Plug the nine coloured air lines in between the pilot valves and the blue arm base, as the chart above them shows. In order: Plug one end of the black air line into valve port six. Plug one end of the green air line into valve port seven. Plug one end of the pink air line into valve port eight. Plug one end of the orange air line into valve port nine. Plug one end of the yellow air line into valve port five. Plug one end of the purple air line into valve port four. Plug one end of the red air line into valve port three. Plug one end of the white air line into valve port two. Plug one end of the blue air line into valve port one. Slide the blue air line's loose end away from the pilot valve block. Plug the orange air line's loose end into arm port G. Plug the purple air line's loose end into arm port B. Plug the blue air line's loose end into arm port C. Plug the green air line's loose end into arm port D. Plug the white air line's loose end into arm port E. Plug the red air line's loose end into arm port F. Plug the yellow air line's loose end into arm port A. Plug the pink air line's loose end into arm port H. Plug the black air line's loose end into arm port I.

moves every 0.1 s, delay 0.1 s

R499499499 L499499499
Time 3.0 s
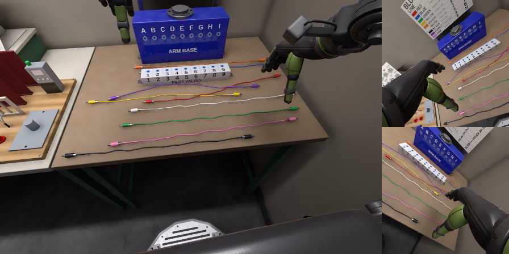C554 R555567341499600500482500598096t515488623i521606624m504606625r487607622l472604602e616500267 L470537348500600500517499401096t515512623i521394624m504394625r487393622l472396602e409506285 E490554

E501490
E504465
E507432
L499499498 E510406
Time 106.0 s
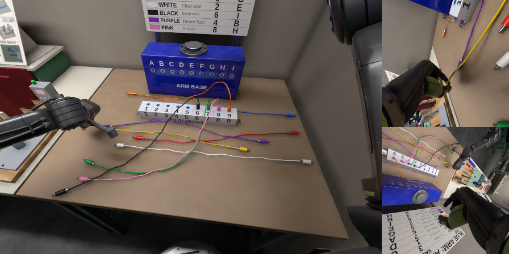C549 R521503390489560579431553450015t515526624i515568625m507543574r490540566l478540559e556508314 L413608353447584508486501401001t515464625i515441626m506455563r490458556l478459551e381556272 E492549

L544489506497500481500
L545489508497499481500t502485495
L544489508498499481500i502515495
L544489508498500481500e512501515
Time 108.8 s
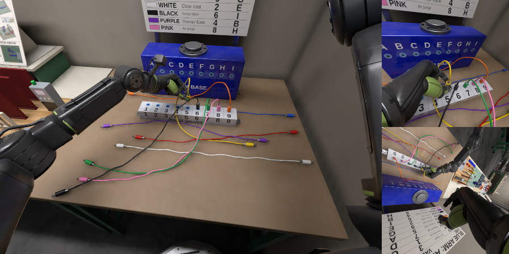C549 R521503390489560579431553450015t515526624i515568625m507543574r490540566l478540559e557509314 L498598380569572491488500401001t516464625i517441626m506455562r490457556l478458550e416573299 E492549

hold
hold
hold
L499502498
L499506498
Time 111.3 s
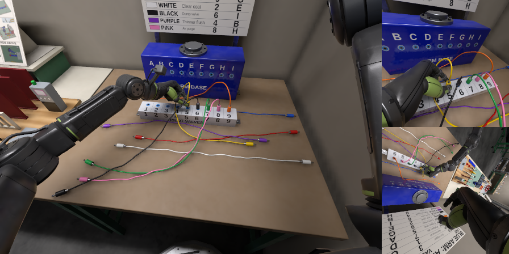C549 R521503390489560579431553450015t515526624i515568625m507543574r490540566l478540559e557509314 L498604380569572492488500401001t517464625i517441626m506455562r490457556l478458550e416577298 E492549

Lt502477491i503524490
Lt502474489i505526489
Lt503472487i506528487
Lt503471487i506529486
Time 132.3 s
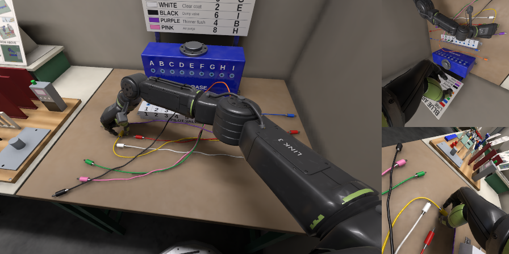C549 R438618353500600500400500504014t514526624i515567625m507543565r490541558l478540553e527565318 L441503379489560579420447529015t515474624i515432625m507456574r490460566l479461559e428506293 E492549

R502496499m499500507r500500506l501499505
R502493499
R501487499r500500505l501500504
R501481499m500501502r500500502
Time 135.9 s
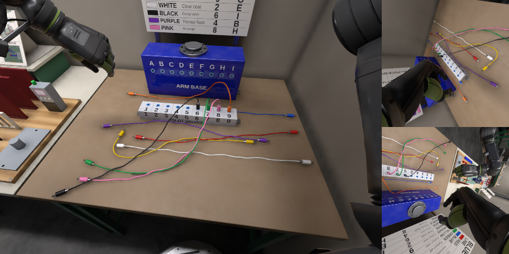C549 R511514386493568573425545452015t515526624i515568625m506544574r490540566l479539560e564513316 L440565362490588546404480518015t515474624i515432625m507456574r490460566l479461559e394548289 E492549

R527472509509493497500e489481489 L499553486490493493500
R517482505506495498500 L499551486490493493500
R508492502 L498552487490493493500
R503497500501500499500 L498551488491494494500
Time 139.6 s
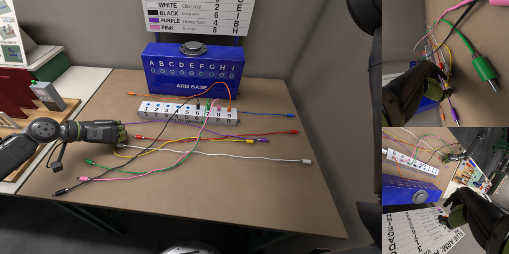C549 R520503390489559580432554451015t515526624i515568625m506544574r490540566l479539560e560505312 L438620353512569571401500517014t514474624i515433625m507456574r490460566l479461559e380582257 E492549

Lt501496500i501506500
Lt501496500i501506500
Lt500496500i501507500
L500502499t500496500i501509499
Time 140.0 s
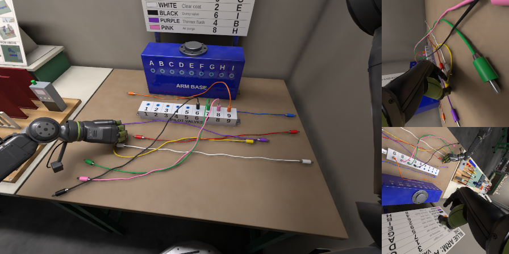C549 R520503390489559580432554451015t515526624i515568625m506544574r490540566l479539560e560505312 L438620353512569571401500517006t515468624i515436626m507456574r490460566l479461559e380582257 E492549

Lt500496500i501509499
Lt500498500i501507499
Lt501490496i502514495m500500499r500500499
Lt502480492i504524490m500500497r500500497l500500498
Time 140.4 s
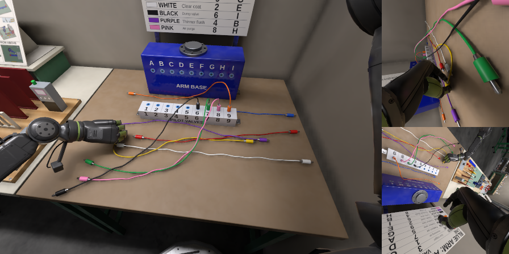C549 R520503390489559580432554451015t515526624i515568625m506544574r490540566l479539560e560505312 L438619353512569571401500517002t515466625i515440627m507456574r490460566l479461559e380582257 E492549

Lt503472487i506531485
Lt503473488m500500497r500500497l501500497
Lt507474488m500500497r500500497
Lt511474489i503528486m500500497r500500497l501499498
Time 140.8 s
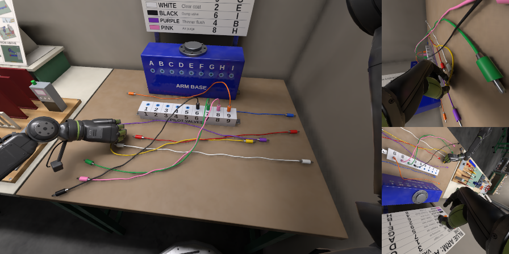C549 R520503390489559580432554451015t515526624i515568625m506544574r490540566l479539560e560505312 L438619353512569571401500517000t510463623i518443626m507456571r490460563l479461557e380581257 E492549

Li505527487m500500497r500500497l500500498
hold
Li505527487m500500497r500499497l500500498
hold
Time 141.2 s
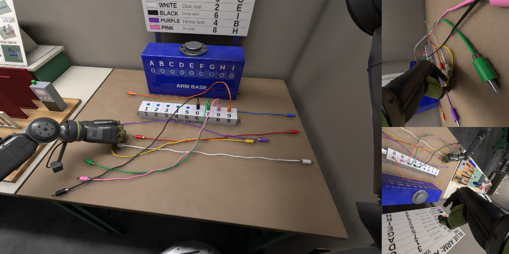C549 R520503390489559580432554451015t515526624i515568625m506544574r490540566l479539560e560505312 L438620353512569571401500517000t515465624i516443626m507456567r490460560l479460554e380582257 E492549

hold
Lt505471487m500499497r499499498l500499498
L501502499
L501498499
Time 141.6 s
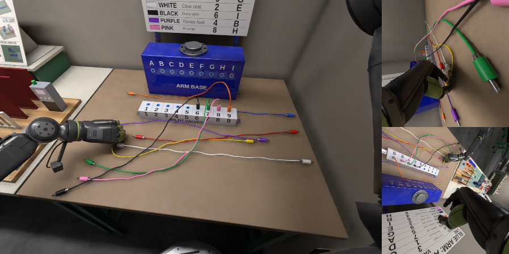C549 R520503390489559580432554451015t515526624i515568625m506544574r490540566l479539560e560505312 L438619353512569571401500517001t516465624i516443626m507456565r490459557l479460552e380582257 E492549

L501492499r500498499l500499499
L501483498499500500500t505475489i504524489
L502475496499499499500t504483494i502516494e495488501
L505477491495496497500t503486496i501512496
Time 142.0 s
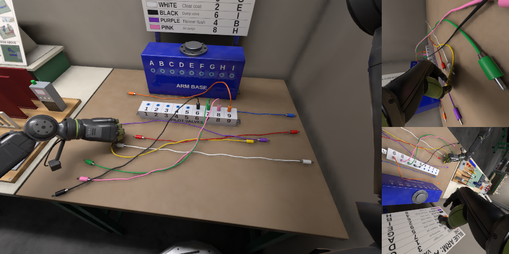C549 R520504390489559580432554451015t515526624i515568625m506544574r490540566l479539560e560504311 L438616352512570570401500517001t516465624i516443626m507455563r490457556l478458551e380580256 E492549

L508483487491494495500
L510489484489492494500t501486495
L511492484487490493500
L515493490486490492500
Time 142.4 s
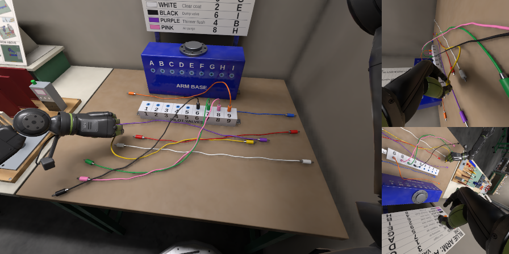C549 R520503390489559580432554451015t515526624i515568625m506544574r490540566l479539560e560504312 L440609348511577563401508508001t518465624i516442626m507455563r490457556l478458551e377575255 E492549

L518493497486490492500
L521492504486490492500
L523491509486490492500
L524491511487490493500t500487496
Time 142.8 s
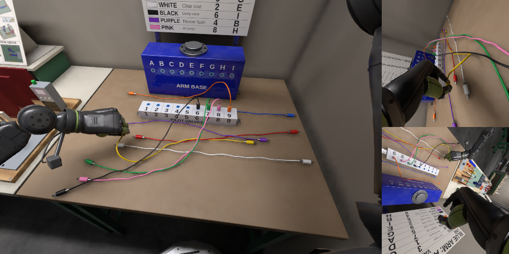C549 R520503390489559580432554451015t515526624i515568625m506544574r490540566l479539560e560504312 L447607345513587548402520490001t518465624i516442626m507455563r490457556l478458551e379575259 E492549

L524491511487490493500
L524491511486490492500
L523492511486489492500e513496523
L523492511487489492500e514496522
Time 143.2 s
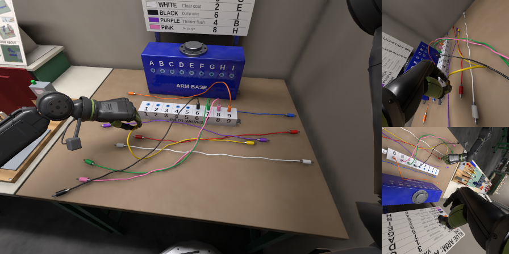C549 R520503390489559580432554451015t515526624i515568625m506544574r490540566l479539560e560504311 L457604350517594531408526472002t517465624i516442626m507455563r490457556l478458551e384576270 E492549

L523491511487490493500
L523492511487490493500
L522493511487490492500
L522492511486489492500
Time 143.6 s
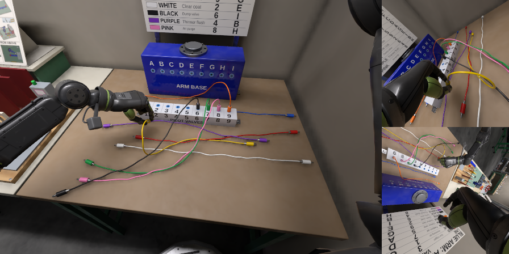C549 R520504390489559580432554451015t515526624i515568625m506544574r490540566l479539560e561505312 L467602354524596514417528453002t517465624i516442626m507455563r490457556l478458551e390575279 E492549

L522492510486489492500t500486496i502514495
L522492510487490493500
L522493510487490493500
L523493511487490492500
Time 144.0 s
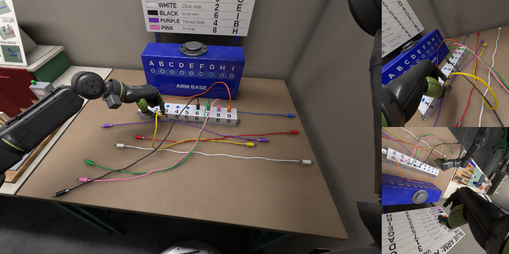C549 R520504390489559580432554451015t515526624i515568625m506544574r490540566l479539560e561505311 L477599359535594499429525435001t516465624i516442626m507455563r490457556l478458551e397575286 E492549

L522493511487490492500
L522493512487489492500
L521493514487489493500
L519494519487490493500
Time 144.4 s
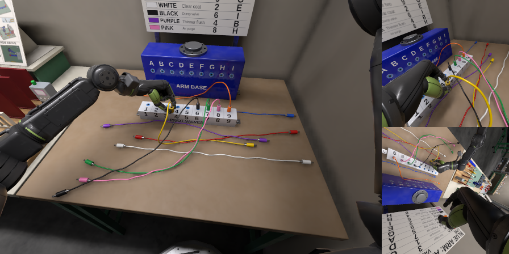C549 R520504390489559580432554451015t515526624i515568625m506544574r490540566l479539560e561505311 L487596363546587486442518420001t515465625i516442626m507455563r490457556l478458551e405574292 E492549

L517495524487490492500
L516497528487490492500
L514499528488491493500t502485494i503515494
L510505521491493495500t502482493i503518493
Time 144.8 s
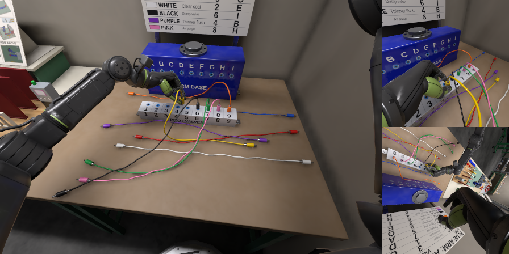C549 R520504390489559580432554451015t515526624i515568625m506544574r490540566l479539560e561505311 L495594373559578477456506410001t515465625i516442626m507455563r490457556l478458551e416573299 E492549

L506511512495495498500t503479492i504521492
L502512504t502482493i503519492
L500509500500499500500t502487496i502514495e503502501
L499505499e501500501
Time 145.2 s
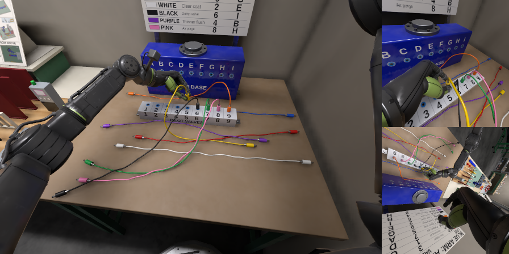C549 R520504390489559580431553451015t515526624i515568625m506544574r490540566l479539560e561505311 L498598380564572474463499407001t515464624i518442626m507455563r490457556l478458551e424573302 E492549

Li502514495
hold
hold
hold
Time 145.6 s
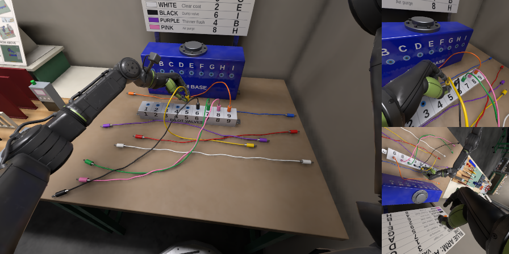C549 R520503390489559580432554451015t515526624i515568625m506544574r490540566l479539560e561504311 L498599380564572474463499407001t515465624i516442626m507455563r490457556l478458551e424573302 E492549

hold
L499499498
hold
hold
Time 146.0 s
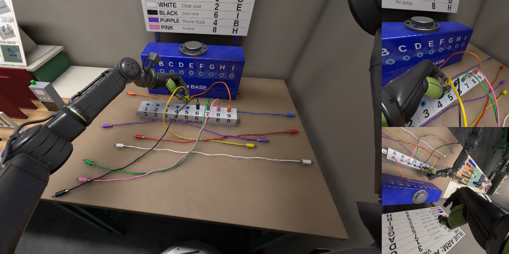C549 R520503390489559580432554451015t515526624i515568625m506544574r490540566l479539560e560504311 L498599380564572474463500407001t515465624i516442626m507455563r490457556l478458551e424573302 E492549

hold
hold
L501502498502500502500
L501505498503500505500
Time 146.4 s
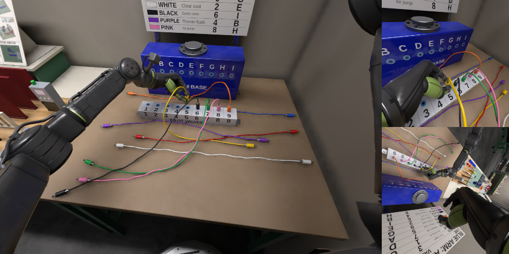C549 R520503390489559580432553451015t515526624i515568625m506544574r490540566l479539560e561504311 L498599380564572474463500407001t515465624i516442626m507455563r490457556l478458551e424573302 E492549

L501506498503500507500
L501504498503500507500t503486495
L501502498502500504500
hold
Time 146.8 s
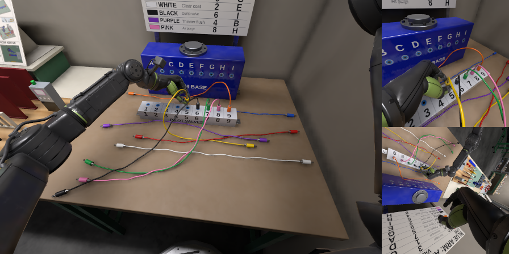C549 R520503390489559580432554451015t515526624i515568625m506544574r490540566l479539560e561504311 L498602380557579477463500407001t515465624i516442626m507455563r490457556l478458551e423572302 E492549

hold
L500500499501500501500
L501501498502500502500
L501502498
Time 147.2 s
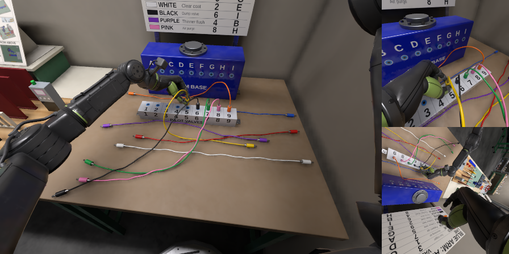C549 R520503390489559580432554451015t515526624i515568625m506544574r490540566l479539560e561504311 L498603380556580478463500407001t515465624i516442626m507455563r490457556l478458551e423572302 E492549

L500502499
L500502499
L500503499
L500504498
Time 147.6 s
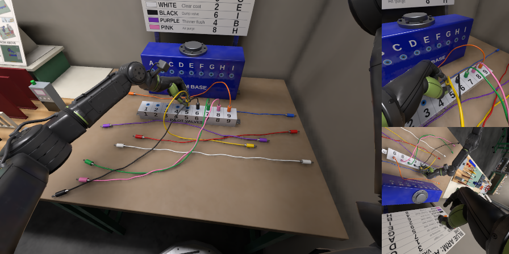C549 R520503390489559580432554451015t515526624i515568625m506544574r490540566l479539560e560504311 L499604380555581479463501407001t515465624i516442626m507455563r490457556l478458551e423572302 E492549

L500505498
Lt502485495i502515495
L499503498t502483494i503518493
Lt502480493i504521492
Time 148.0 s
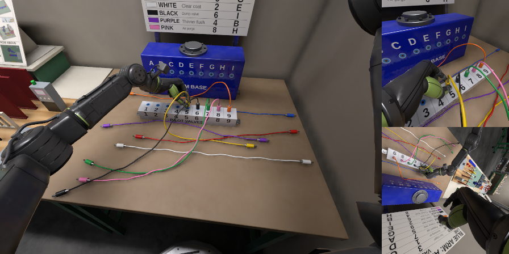C549 R520503390489559580432554451015t515526624i515568625m506544574r490540566l479539560e560504311 L499605380555581479463502407001t517464624i516441626m507455563r490457556l478458551e424573302 E492549

Lt502477491i504524490
Lt502475489i504526488
Lt502473488i502529486
Li502529486
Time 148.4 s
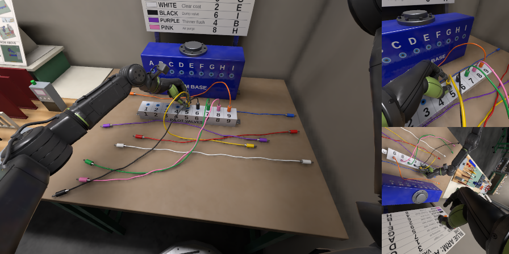C549 R520503390489559580432554451015t515526624i515568625m506544574r490540566l479539560e560505311 L498606380555581479463501407000t517464624i519441626m507455563r490457556l478458551e424573302 E492549

hold
L500503498
L499509497
L499515495
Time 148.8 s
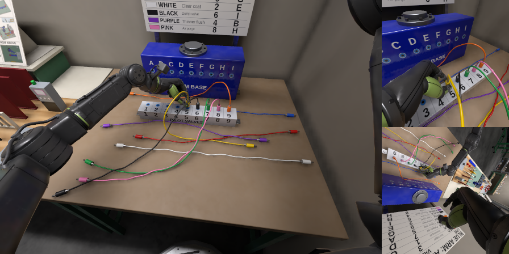C549 R520503390489559580431553451015t515526624i515568625m506544574r490540566l479539560e560504311 L498606380556581479463502407000t516463624i516441626m507455563r490457556l478458551e424573302 E492549

L498517495
L498518495
L500517495
L500515493t501475489i506530486
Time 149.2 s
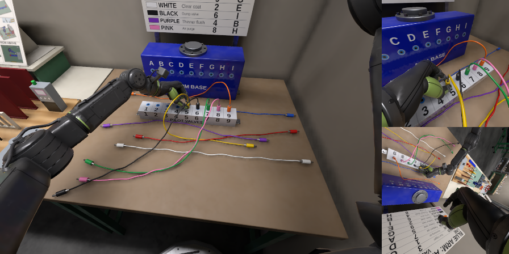C549 R520503390489559580431554451015t515526624i515568625m506544574r490540566l479539560e560505312 L498608380556580480463503407000t518463624i516441626m507455563r490457556l478458551e423575302 E492549

L499516493
L498517493
L498518493
L498519495
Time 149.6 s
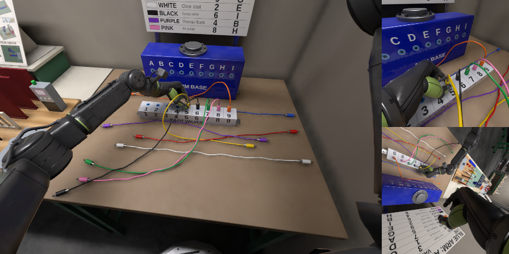C549 R520504390489559580431554451015t515526624i515568625m506544574r490540566l479539560e560505312 L498608380557580481464504407000t517462623i516441626m507455563r490457556l478458551e423576301 E492549

hold
L500517496
L500507499
L500498501
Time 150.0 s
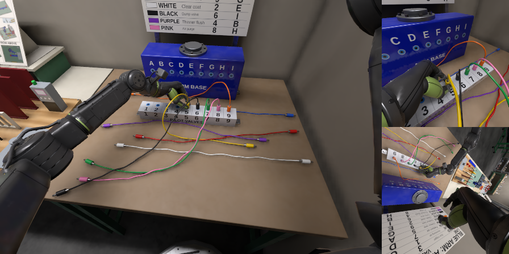C549 R520503390489559580431554451015t515526624i515568625m506544574r490540566l479539560e560505312 L498608380557580481463504407000t517463623i516441626m507455563r490457556l478458551e423576302 E492549

L501496501
L500497499500500501500
R500498497 L500497498
Lt502475490i505525489
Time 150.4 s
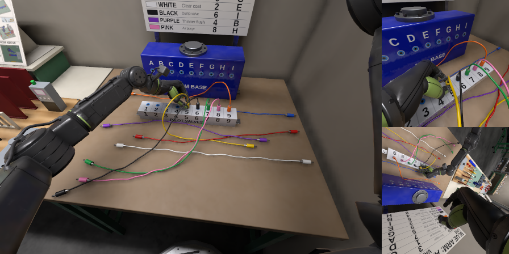C549 R520504390489559580432553450015t515526624i515568625m506544574r490540566l479539560e560504311 L498608380555581479463501407001t517464624i516442626m507455563r490457556l478458551e424575301 E492549

Lt501483494i503517493
Lt500487496i502514495
L500499499t501487496
L499502498
L499503498t500493498i501507498
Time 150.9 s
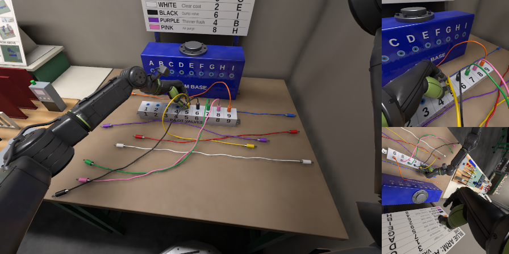C549 R520503390489559580432554451015t515526624i515568625m506544574r490540566l479539560e560504311 L498608380555581479463502407002t516465624i516442626m507455563r490457556l478458551e424575301 E492549

Lt499500500i500500501
Lt500502500i500498500
Lt500504500i500496499
Lt499509499i499490498m500500502r500501502l500501501
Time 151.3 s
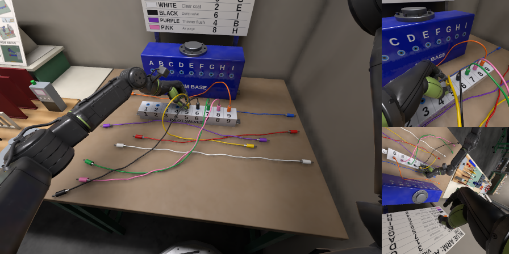C549 R520503390489559580431553451015t515526624i515568625m506544574r490540566l479539560e560504311 L498608380555581480463502407004t517467624i516440627m507455563r490457556l478458551e424575302 E492549

Lt499510500m500503504r500503503l501503503
L500501498t498510500i499491499m500500505r500501505l501502505
Lt498507500m499500506r500501503
L499498499i500501500m499500506r500499505l500500502
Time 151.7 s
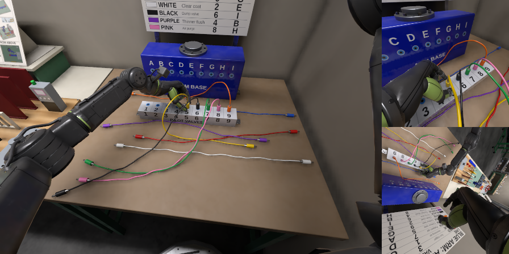C549 R520504390489559580432554451015t515526624i515568625m506544574r490540566l479539560e560505311 L498608380555581479463502407016t517474624i515430625m507456567r490459560l479461555e424575301 E492549

L496493499t497505501i500503501m500500502r500501505l500499503e498494502
L492484501t497503501m500500502r500501505e496490502
L487475503t499497500m500500502l500500503e495486503
L482474502500498502500t501495500m500500502
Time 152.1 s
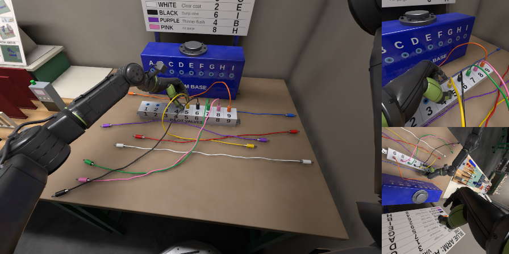C549 R520503390489559580432554451015t515526624i515568625m506544574r490540566l479539560e560504311 L496604380555581479463501407020t514479624i515431626m506457571r490460566l478460558e423573302 E492549

L478479500501496506500t501495500m500500502
L473488495501494510500m500500502
L465496491501492513500
L457501487501491516500
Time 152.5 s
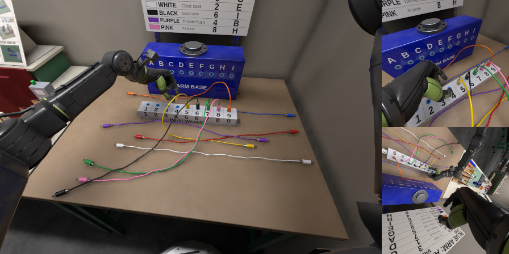C549 R520503390489559580431553451015t515526624i515568625m506544574r490540566l479539560e560504311 L485597380547587484469499405015t515474624i515432626m506457574r490460566l478461559e416567301 E492549

L452503485501490517500
L450503485501490516500
L449504485501490516500e473489483
L449504485502490517500e475488483
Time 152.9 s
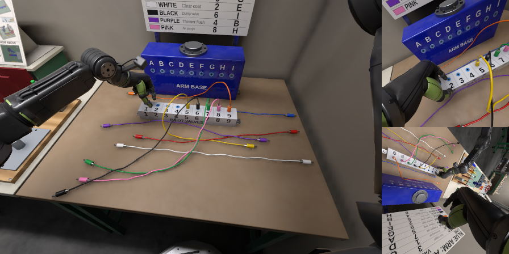C549 R520503390489559580432554451015t515526624i515568625m506544574r490540566l479539560e561505311 L464600375527596491485495401014t515474624i515432626m506457574r490460566l478461559e403562294 E492549

L450504485502491517500e478488484
L450505485501491517500
L450505486501490516500
L454505487501490516500
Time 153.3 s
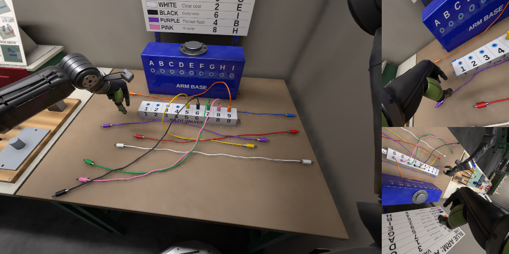C549 R520503390489559580432554451015t515526624i515568625m506544574r490540566l479539560e561504311 L441602369504600496500496400014t515474624i515432626m506457574r490460566l478461559e392557287 E492549

L459505488501490516500
L469507490501492515500
L480512493500494511500
L489515496500496507500
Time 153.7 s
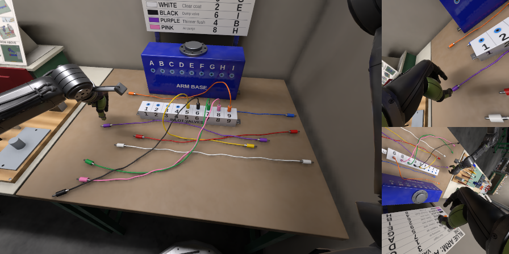C549 R520503390489559580432554451015t515526624i515568625m506544574r490540566l479539560e561504311 L425606365483598497514499401014t515474624i515432626m506457574r490460566l478461559e388556282 E492549

L496513498
L500508499
L501503499
hold
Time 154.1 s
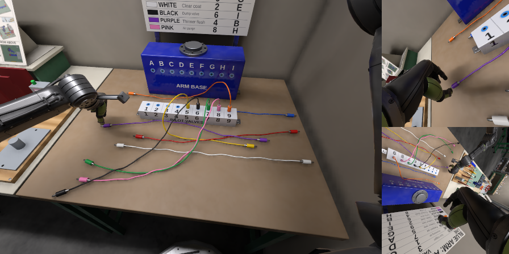C549 R520503390489559580432554451015t515526624i515568625m506544574r490540566l479539560e561504311 L422611364479598496517500401014t515474624i515432626m506457574r490460566l478461559e388559281 E492549

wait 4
L501498500
hold
hold
L501499499
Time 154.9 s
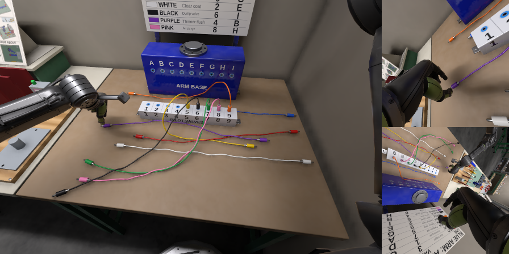C549 R520503390489559580432554451015t515526624i515568625m506544574r490540566l479539560e561504311 L422611364479598496517500401014t515474624i515432626m506457574r490460566l478461559e388559282 E492549

hold
L501499499500500501500
L502501499499500504500
L503503500499500508500e508498509
L505505500498501513500
L505506500498501516500
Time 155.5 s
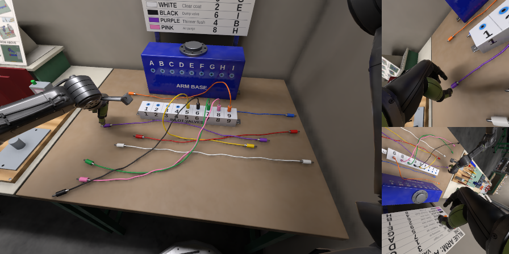C549 R520503390489559580432554451015t515526624i515568625m506544574r490540566l479539560e561504311 L423612364473596495517500401014t515474624i515432626m506457574r490460566l478461559e390559284 E492549

L506508499498501518500
L505508499497500518500
L504509500497500518500
L504509500497501518500e523503517
